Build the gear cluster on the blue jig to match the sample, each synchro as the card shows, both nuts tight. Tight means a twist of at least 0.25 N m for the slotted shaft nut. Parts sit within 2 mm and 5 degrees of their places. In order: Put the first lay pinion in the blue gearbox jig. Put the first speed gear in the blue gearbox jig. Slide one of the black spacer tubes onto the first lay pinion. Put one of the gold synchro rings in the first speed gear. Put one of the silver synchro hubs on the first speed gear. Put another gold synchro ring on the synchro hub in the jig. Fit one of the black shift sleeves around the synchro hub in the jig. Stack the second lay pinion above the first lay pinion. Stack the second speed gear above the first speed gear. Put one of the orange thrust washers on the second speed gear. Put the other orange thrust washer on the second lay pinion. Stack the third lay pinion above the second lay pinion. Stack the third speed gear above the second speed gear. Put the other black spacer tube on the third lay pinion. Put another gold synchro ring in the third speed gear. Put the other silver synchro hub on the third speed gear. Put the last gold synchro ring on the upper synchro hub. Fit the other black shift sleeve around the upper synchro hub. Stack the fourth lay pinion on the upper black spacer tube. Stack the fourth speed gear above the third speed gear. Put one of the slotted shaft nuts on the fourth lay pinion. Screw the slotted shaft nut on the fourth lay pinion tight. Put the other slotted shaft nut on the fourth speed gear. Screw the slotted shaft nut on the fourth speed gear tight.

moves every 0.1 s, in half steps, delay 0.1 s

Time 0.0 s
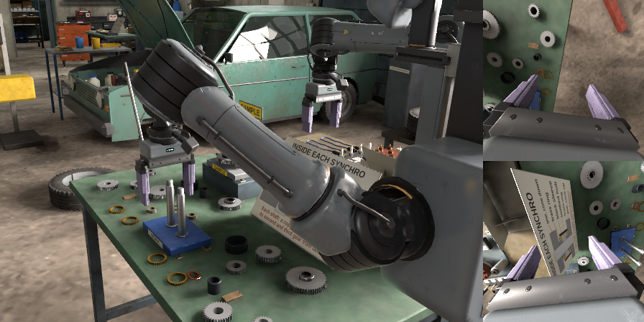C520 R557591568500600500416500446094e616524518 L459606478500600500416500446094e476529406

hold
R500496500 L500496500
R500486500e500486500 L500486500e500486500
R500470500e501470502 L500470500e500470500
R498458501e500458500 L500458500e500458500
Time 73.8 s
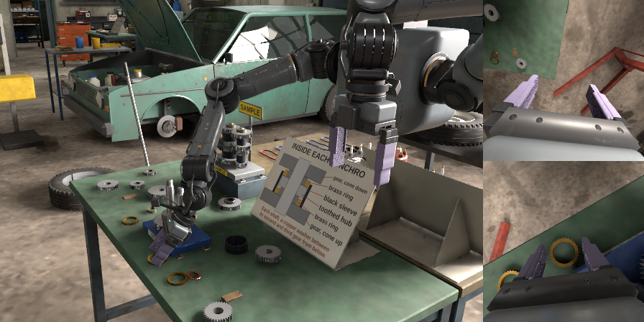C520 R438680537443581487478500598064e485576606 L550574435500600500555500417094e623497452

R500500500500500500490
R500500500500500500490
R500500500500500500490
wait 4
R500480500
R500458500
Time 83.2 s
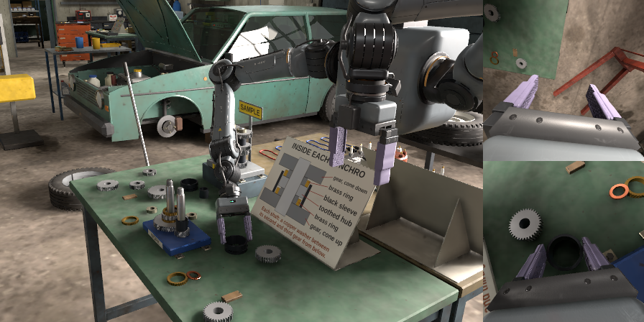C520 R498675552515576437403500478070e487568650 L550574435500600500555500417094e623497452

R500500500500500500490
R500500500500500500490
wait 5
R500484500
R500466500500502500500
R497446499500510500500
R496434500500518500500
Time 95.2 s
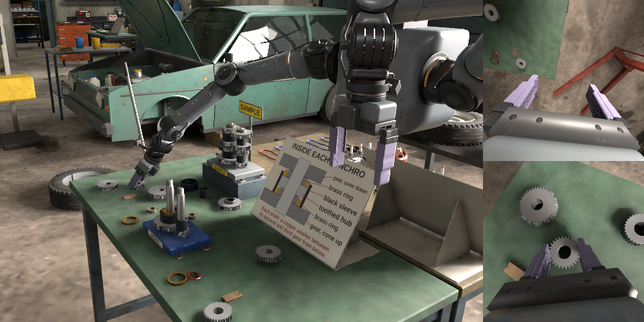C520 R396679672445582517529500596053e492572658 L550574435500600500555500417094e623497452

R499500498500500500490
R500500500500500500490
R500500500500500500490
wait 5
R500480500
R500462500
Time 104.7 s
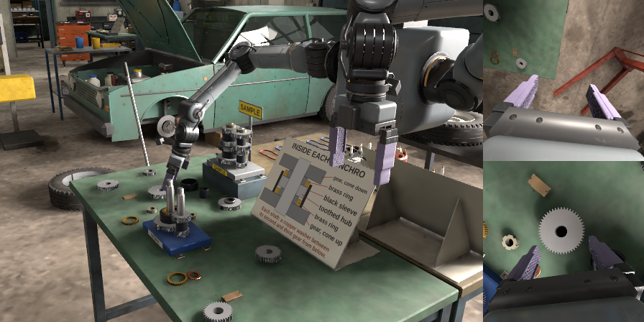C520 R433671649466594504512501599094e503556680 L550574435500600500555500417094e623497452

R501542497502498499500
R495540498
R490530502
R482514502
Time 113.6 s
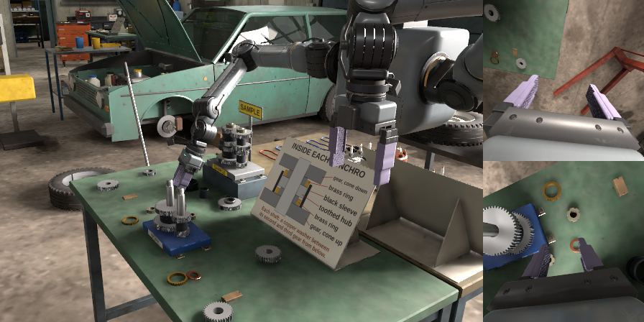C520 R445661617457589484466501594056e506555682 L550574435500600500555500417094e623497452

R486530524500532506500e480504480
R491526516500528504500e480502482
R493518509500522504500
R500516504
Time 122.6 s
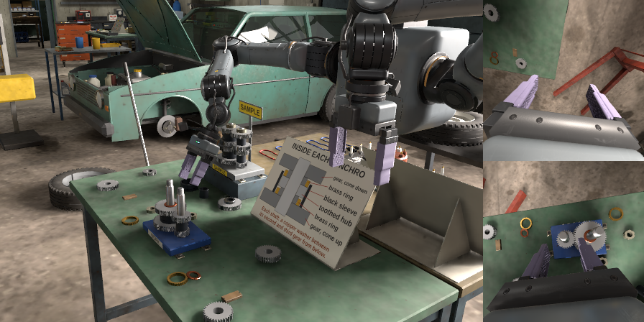C520 R461632564459586471442500582056e487549656 L550574435500600500555500417094e623497452

R512526404500510500500
R512542410500510500500
R509554416500508500500
R510562422500508500500e498532401
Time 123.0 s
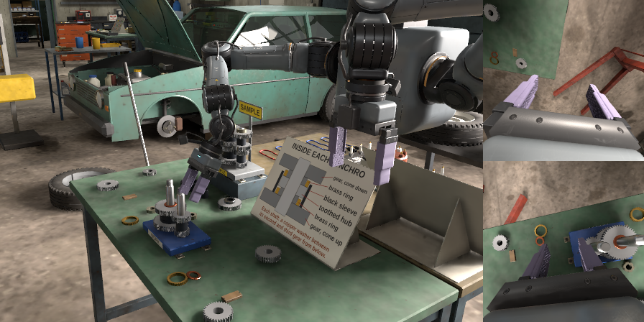C520 R463638543457587474448500586056e480551630 L550574435500600500555500417094e623497452

R510568428500508500500e507536404
R509572431500508500500
R507572433500508500500
R506568440500508500500
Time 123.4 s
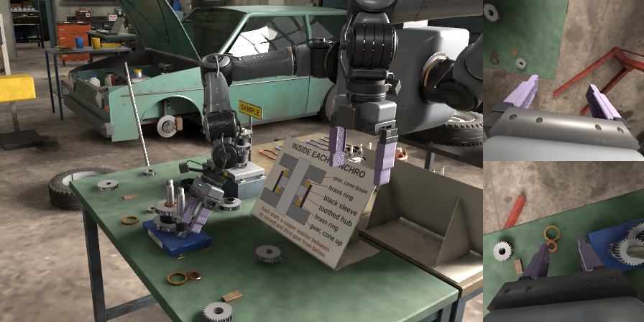C520 R465652527456587477454500589056e481560609 L550574435500600500555500417094e623497452

R505564451499508503500
R503552467499508503500
R500540483500506500500
R498524494
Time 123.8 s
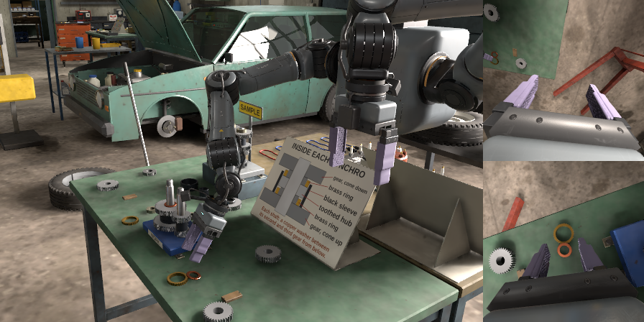C520 R467666516454586480460500592056e486570595 L550574435500600500555500417094e623497452

R500514500
hold
hold
hold
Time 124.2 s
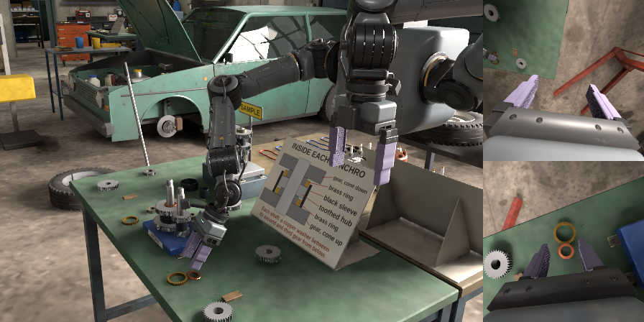C520 R467670515454587480461500592056e487572593 L550574435500600500555500417094e623497452

hold
R498514501
R499530503
R501540502
R500540500
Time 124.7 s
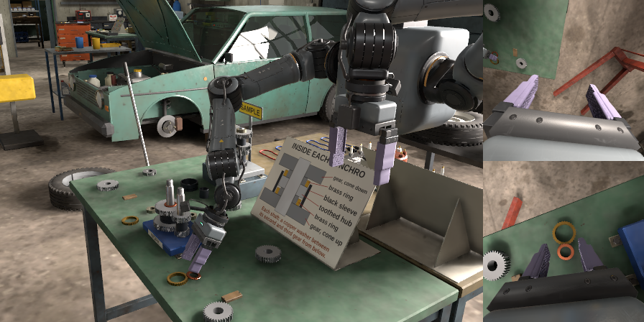C520 R466674515454587480461500592056e489575593 L550574435500600500555500417094e623497452

R501534502
R501522502
R500510500
hold
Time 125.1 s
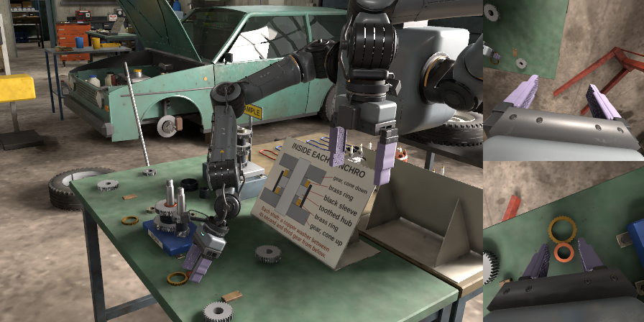C520 R466680515454587480461500592056e490578592 L550574435500600500555500417094e623497452

R500500500
R500500500500500500460
R500500500500500500460
R500500500500500500460
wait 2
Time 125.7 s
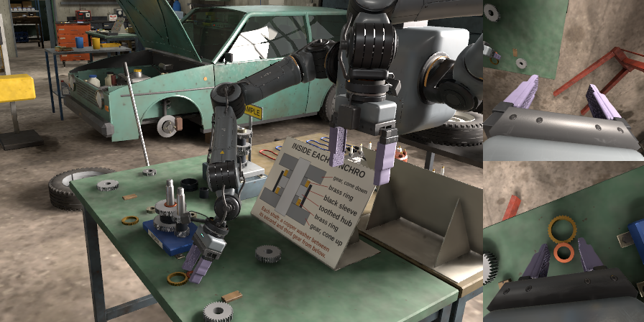C520 R466681515454587480461500592051e490578592 L550574435500600500555500417094e623497452

R500500500500500500460
R500500500500500500490
R500500500500500500490
R500500500500500500490
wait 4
R500482500
R500458500
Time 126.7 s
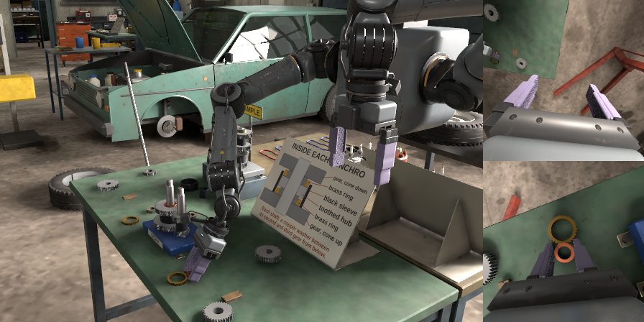C520 R466681515454587480461500592038e490578592 L550574435500600500555500417094e623497452

R497436499e484460508
R499424503500498500500
R496418512500494500500
R491420529502494499500
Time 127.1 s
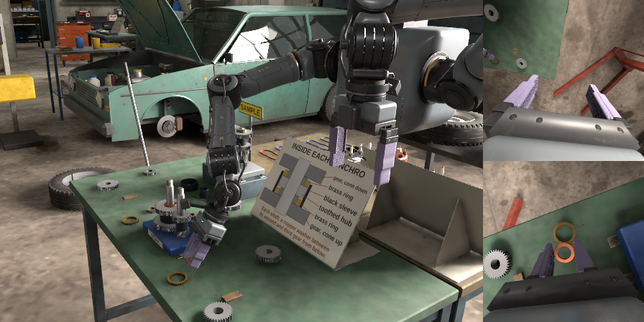C520 R466668515454586479460501592038e487570594 L550574435500600500555500417094e623497452

R486424548502494499500
R482430562500494500500
R479436572500494500500
R477440577500494500500
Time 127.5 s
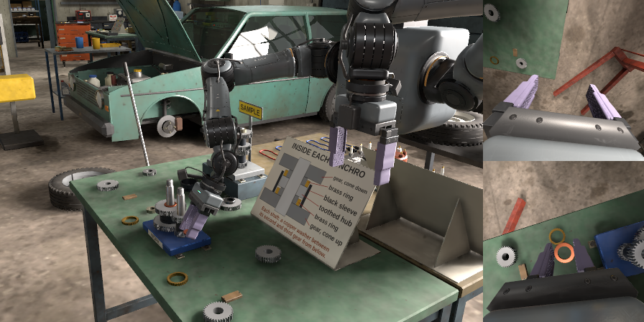C520 R464651525455586477456500590038e481560608 L550574435500600500555500417094e623497452

R476444579500494500500
R477448581502494499500e498462594
R477452581502494499500e507468593
R476454579500494500500e514476597
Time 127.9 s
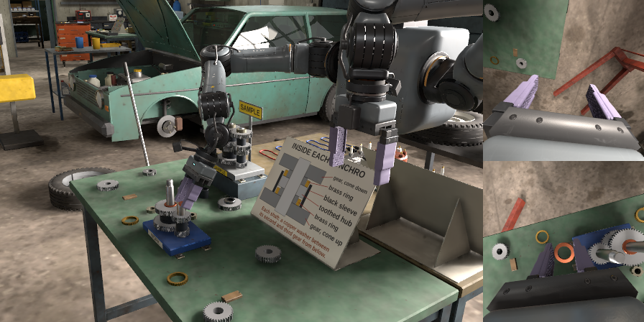C520 R459638542456586475451500587038e480552629 L550574435500600500555500417094e623497452

R478466574499494498500e520480589
R481476564499494498500
R487494545500494500500
R493508526
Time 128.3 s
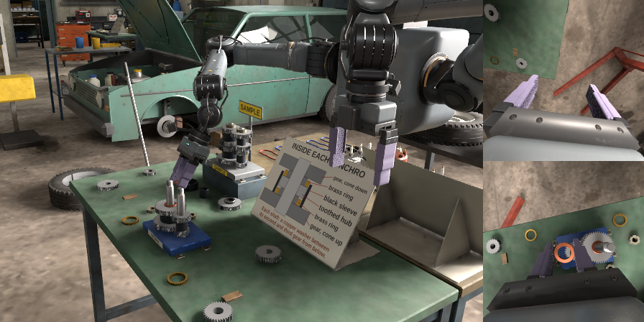C520 R454630559458587473447501585038e484547648 L550574435500600500555500417094e623497452

R496514512
R500510504
R501506502
R500502500
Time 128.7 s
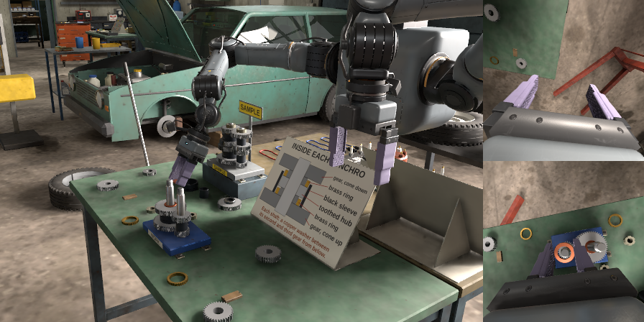C520 R453632562458586473446500584038e485549652 L550574435500600500555500417094e623497452

hold
hold
R499510498
R499520498
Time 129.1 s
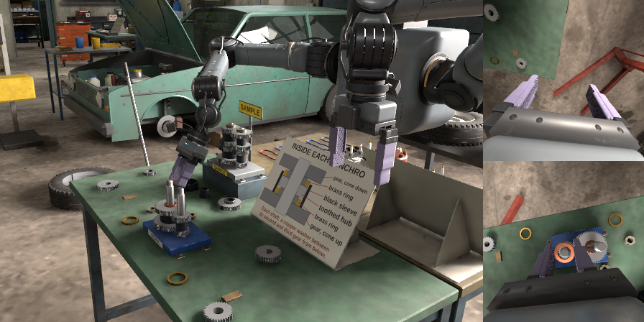C520 R453633562458586473446500584038e485549652 L550574435500600500555500417094e623497452

R502524499
R503526501502498499500
R500530500
R499536498500500500500
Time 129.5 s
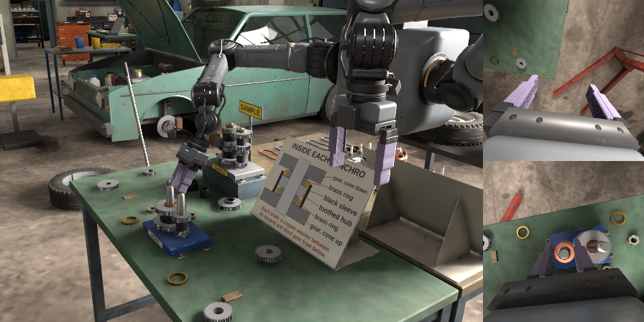C520 R453638562458587473445500584038e485551651 L550574435500600500555500417094e623497452

R500548500
R498558501
R498562501
R498554501
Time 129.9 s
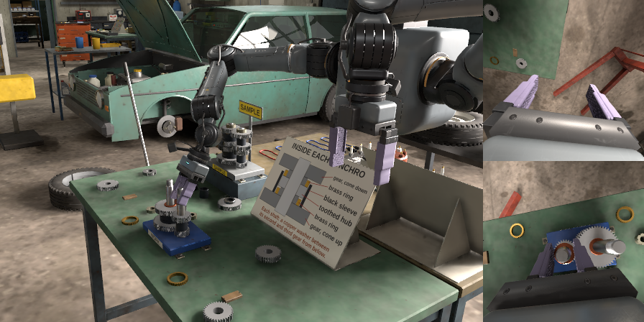C520 R453651562458587473446500584038e484557649 L550574435500600500555500417094e623497452

R498538501
R497524499
R497512499
hold
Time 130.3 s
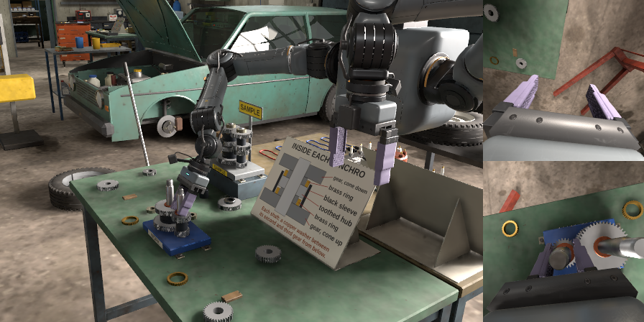C520 R453656562458587473446500584038e484559648 L550574435500600500555500417094e623497452

hold
R498500501500500500511
hold
hold
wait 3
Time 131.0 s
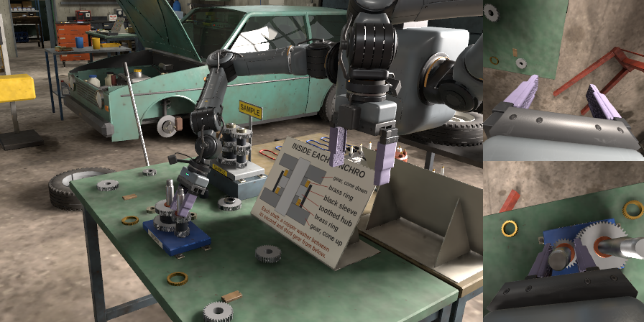C520 R453656562458587473446500584049e484559648 L550574435500600500555500417094e623497452

R507494502
R518482508e502486512
R530470519e506480528
R542464527e511482536
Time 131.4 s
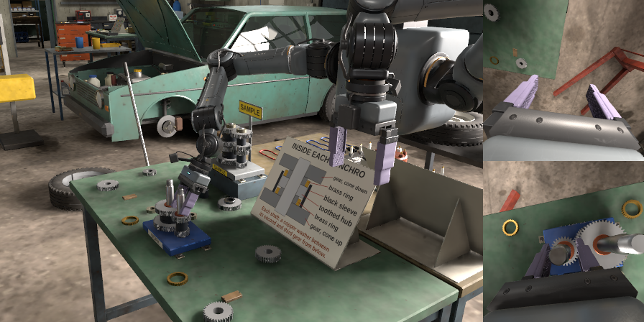C520 R455655563458587473446500584049e485558649 L550574435500600500555500417094e623497452

R547468523e511488530
R541474508e503490514
R538484482500496500500
R536494453499486503500
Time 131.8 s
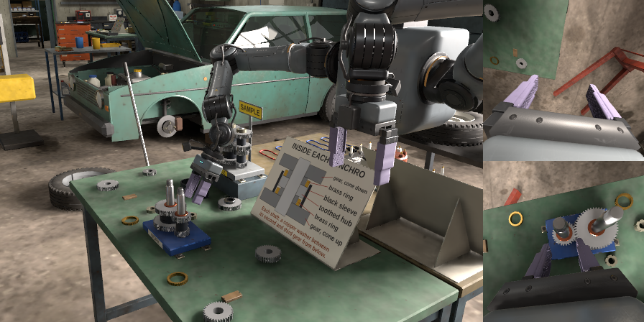C520 R465647567458587473445500584049e486555654 L550574435500600500555500417094e623497452

R535502427499478503500
R530508412497470503500
R526514403497466503534e481510437
R525518401497466503500e483512432
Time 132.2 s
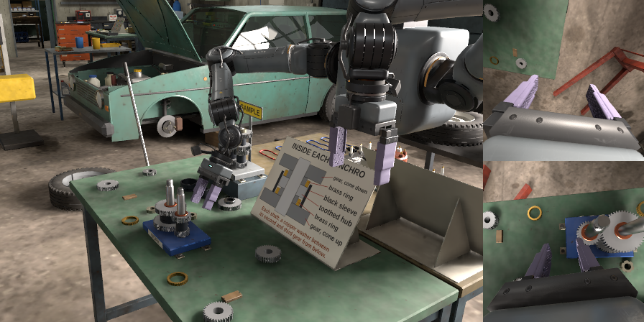C520 R472648550462585464431500572049e482557641 L550574435500600500555500417094e623497452

R521516401495464504500e490514433
R520518403494464502500
R518518404494466502500
R519520401494466502500
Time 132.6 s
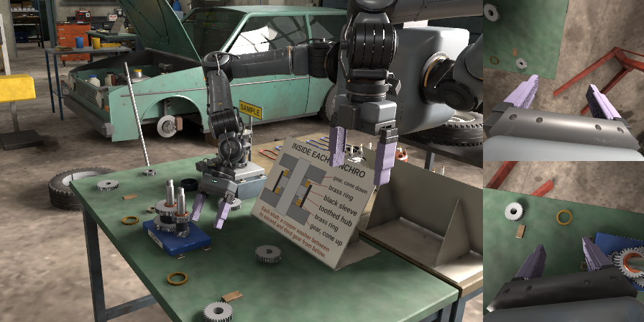C520 R477652529471583453414500551083e480561627 L550574435500600500555500417094e623497452

R519520401494464502500
R517520402496464501500
R516522405494466502500e509512420
R518522404494466502500e513514420
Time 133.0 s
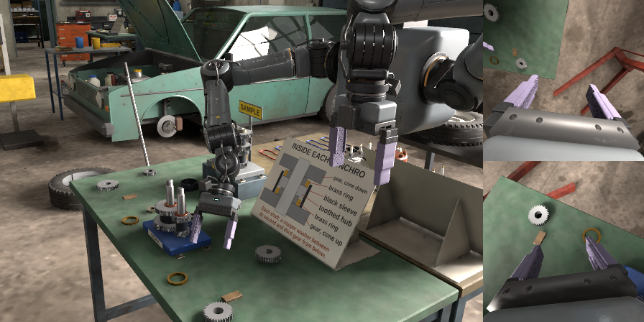C520 R480656510483582445405500530083e481564614 L550574435500600500555500417094e623497452

R519522406494464500500e520520420
R519524406494464500500
R517526413494466500500
R516528422496466500500
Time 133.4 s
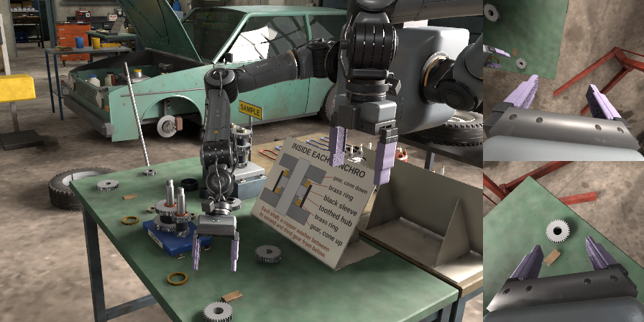C520 R485661488498579439400500503083e485568596 L550574435500600500555500417094e623497452

R512528440496470500500
R508526459496474500500
R505522479498484501500
R502514493498494501500
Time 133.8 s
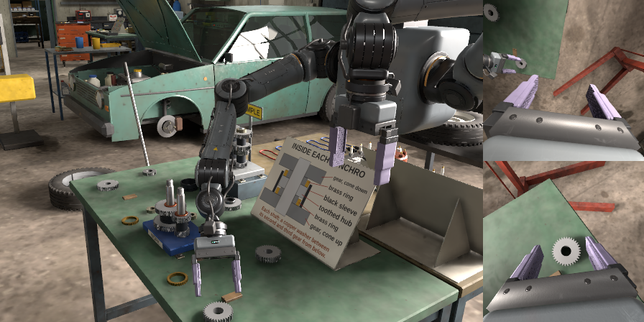C520 R488667475513577437402500480083e493573581 L550574435500600500555500417094e623497452

R500508500
R499504503500500500500
hold
hold
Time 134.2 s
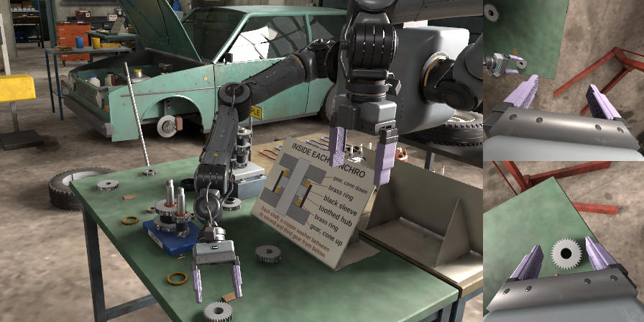C520 R488669474515577437403500477083e495575580 L550574435500600500555500417094e623497452

R500512500
R500526500
R500536500
R497536499
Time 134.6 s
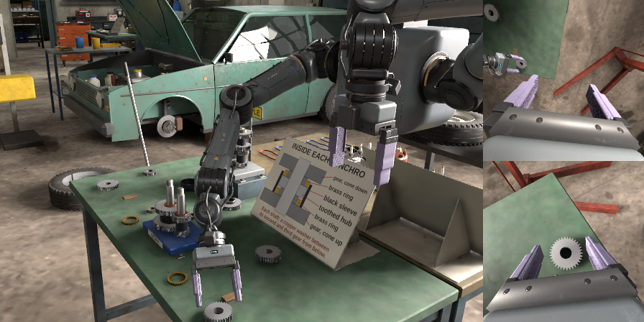C520 R488673474515577437403500477083e496577579 L550574435500600500555500417094e623497452

R498530501
R500520500
hold
R500502500
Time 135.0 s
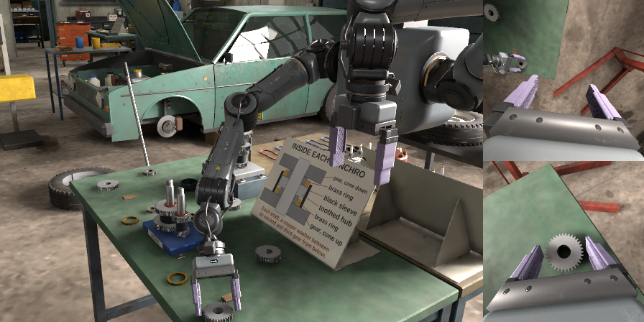C520 R488679474515577437403500477083e500582577 L550574435500600500555500417094e623497452

R500500500500500500460
R500500500500500500460
R500500500500500500460
hold
R500500500500500500460
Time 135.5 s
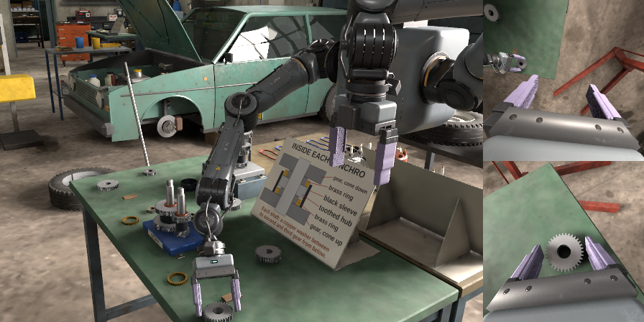C520 R488679474515577437403500477075e500582576 L550574435500600500555500417094e623497452

R500500500500500500490
R500500500500500500490
R500500500500500500490
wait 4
R500480500
R500460500500502500500
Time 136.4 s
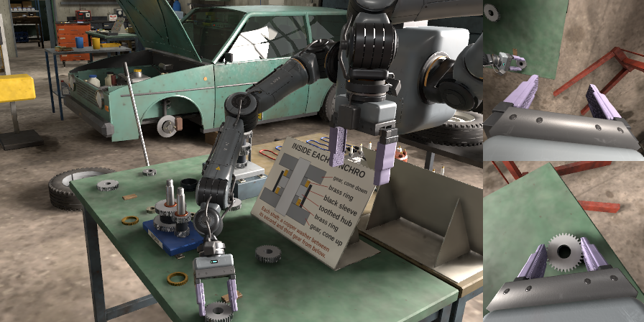C520 R488679474515577437403500477066e500582576 L550574435500600500555500417094e623497452

R494450500500510500500
R492452507500518500500
R487456524500526500500
R480458544500532500500
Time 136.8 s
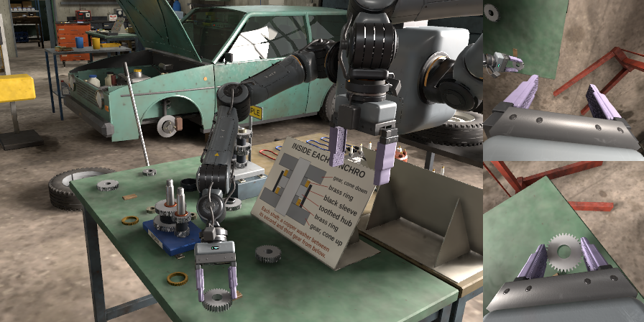C520 R487669475508577437401499487066e494576581 L550574435500600500555500417094e623497452

R472454564500536500500
R467450578499536498500
R465450585499534498500
R464452588500534500500
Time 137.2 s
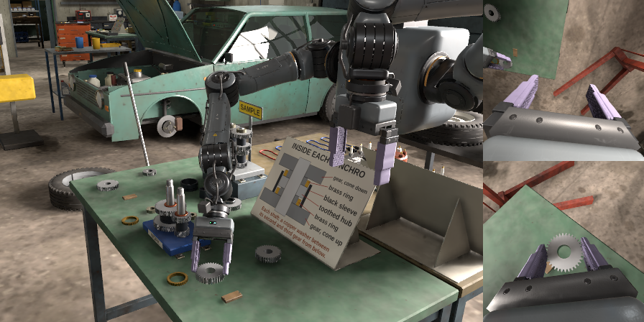C520 R479658493489577437402500517066e484568603 L550574435500600500555500417094e623497452

R466452587500536500500e481472582
R465454590500536500500e487470580
R465454590500536500500e492474577
R464456592500536500500e496472576
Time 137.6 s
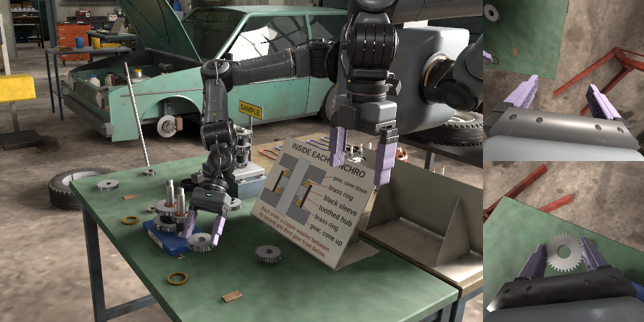C520 R473648510474577442409500541066e481563617 L550574435500600500555500417094e623497452

R464458592500534500500
R464456592500534500500
R464458592500536500500
R464460594500536500500
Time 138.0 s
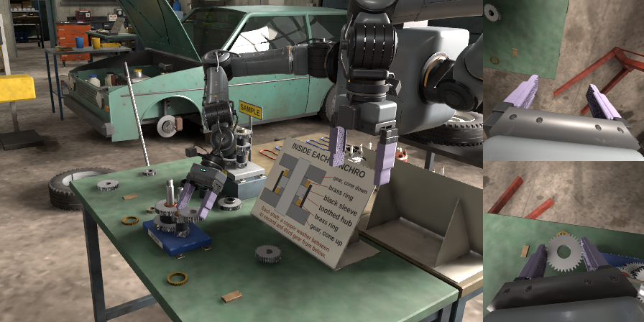C520 R465639530459577450422500563066e481558634 L550574435500600500555500417094e623497452

R465462596500536500500
R465464596502536499500e513476553
R467470589502536499500e513478540
R469478578500536500500e509486531
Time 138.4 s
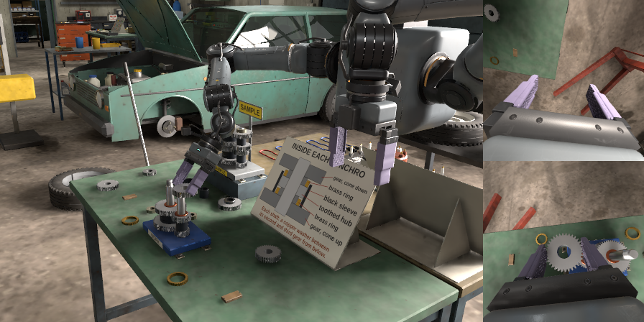C520 R458630551447577463442500582066e484553647 L550574435500600500555500417094e623497452

R479494559500530500500e506494515
R485508540502524499500
R492512520502514499500
R496508506
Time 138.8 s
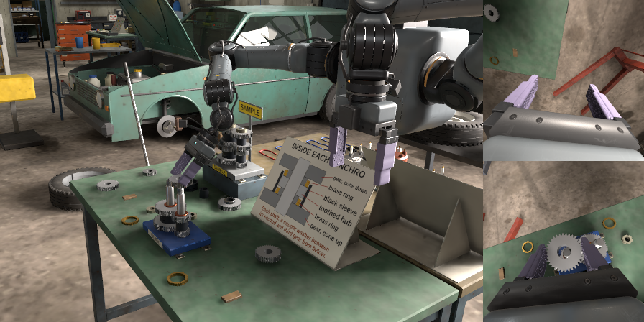C520 R454630562441577475460500592066e485552652 L550574435500600500555500417094e623497452

R500506500
R500502500
hold
hold
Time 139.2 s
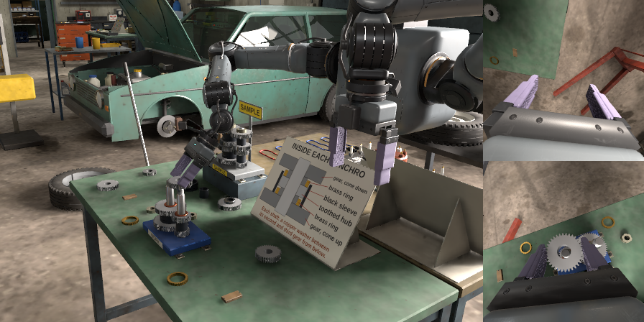C520 R453631563441577475461499592066e485552651 L550574435500600500555500417094e623497452

R500508500498500501500
R500520500
R501524502
R500522500
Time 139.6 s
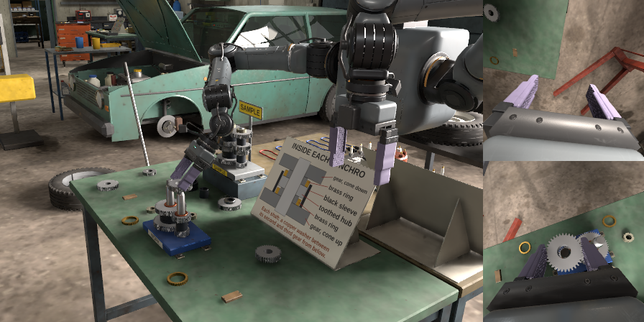C520 R453634563441577475461500592066e485554651 L550574435500600500555500417094e623497452

R500526500
R500532500
R500544500
R500552500
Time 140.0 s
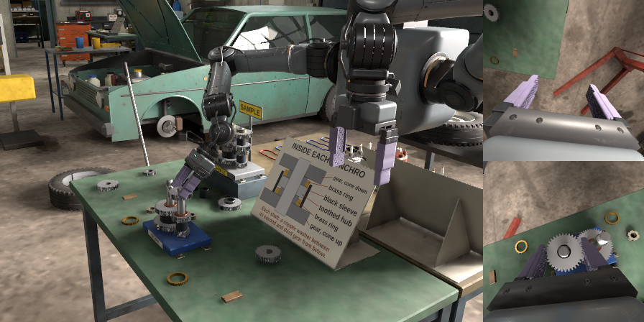C520 R453641563441577475461500592066e485557651 L550574435500600500555500417094e623497452

R500552500
R500544500e499514492
R500530500e499508492
R500518500e499504496
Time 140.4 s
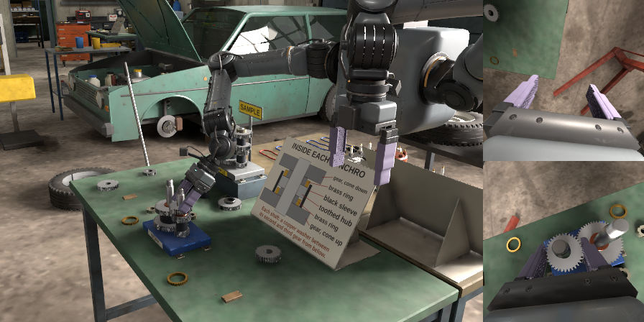C520 R453652563441577475461500592066e485561649 L550574435500600500555500417094e623497452

R500508500
R500502500
hold
hold
R500500500500500500510
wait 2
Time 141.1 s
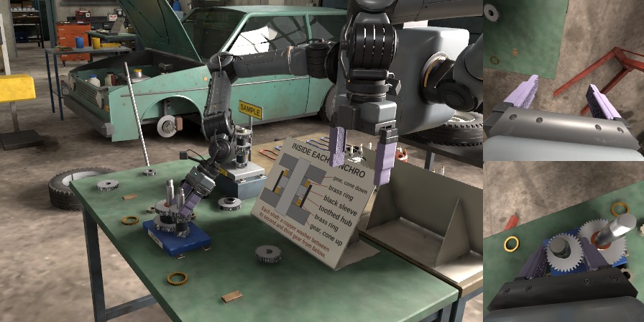C520 R453654563441577475461500592066e485562649 L550574435500600500555500417094e623497452

hold
hold
hold
R508494504
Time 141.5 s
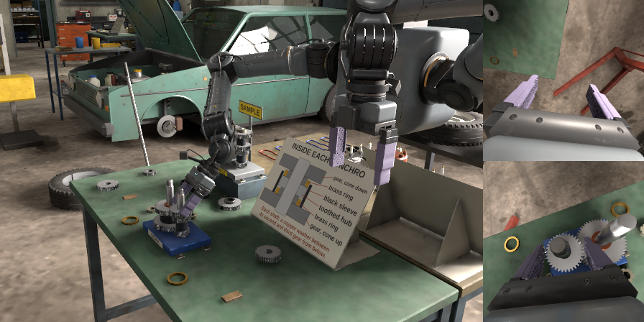C520 R453654563441577475461500592076e485562649 L550574435500600500555500417094e623497452

R521480509
R532472516499502498500
R541474523500504496500
R544484539504508492473
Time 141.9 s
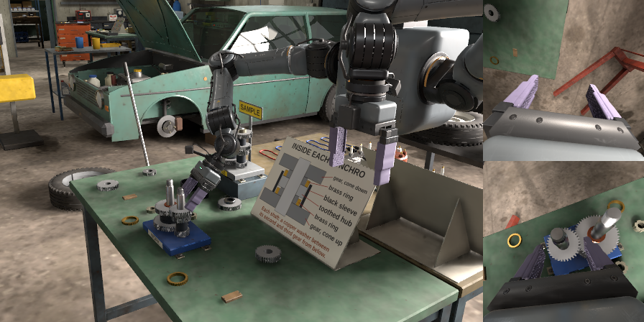C520 R459650565441577475462501592076e486561651 L550574435500600500555500417094e623497452

R547498559505512490500
R546510579504512488500
R544520590506512487500
R542526596504514488500
